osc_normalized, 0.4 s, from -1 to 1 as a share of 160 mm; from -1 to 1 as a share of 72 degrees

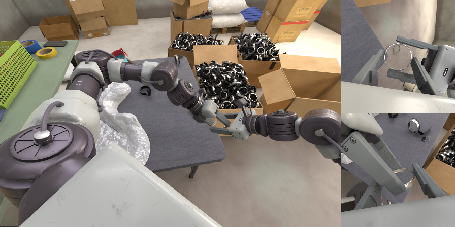R 498 80 141, 9 73 -68, 100 -7 6, 71. L 495 71 145, 33 -66 -68, -6 -73 68, 71. Camera 116 44 641, 49 35 -80, 58 -81 0

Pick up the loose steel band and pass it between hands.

[0.000, -0.004, -0.001, 0.000, 0.000, 0.000, -0.19, -0.001, 0.002, 0.002, -0.002, 0.002, 0.004, -0.19]
